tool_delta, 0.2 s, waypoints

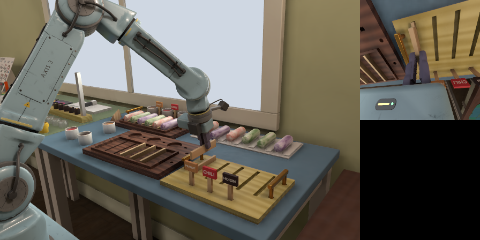R 62 325 817, 17 96 20, 76 0 -65, 7. Base. Camera 415, -1 29 96, 100 5 0

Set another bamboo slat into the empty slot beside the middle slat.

R496451487500499500493 B500500500
